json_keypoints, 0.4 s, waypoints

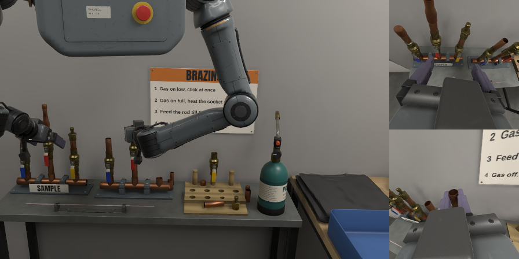R 365 -127 1027, 99 -2 -17, -2 -100 0, 20. L 375 171 1006, 67 -42 -62, -53 -85 0, 94. Base. Camera -934 153 1472, 88 -36 -32, -37 -93 3
{"right": {"points": [247.2, -124.5, 1047.2, 366.0, -107.2, 1027.3, 365.0, -147.5, 1027.2]}, "left": {"points": [295.1, 221.4, 1080.4, 344.8, 123.1, 1006.2, 405.3, 219.7, 1006.2]}, "base": [0.0, 0.0, 0.000]}

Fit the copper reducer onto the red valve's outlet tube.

{"right": {"points": [246.1, -124.5, 1048.1, 364.6, -100.0, 1025.4, 363.3, -154.3, 1025.4]}, "left": {"points": [294.2, 219.8, 1080.6, 345.3, 122.8, 1005.5, 404.7, 220.1, 1007.0]}, "base": [0.0, -0.1, 0.001]}
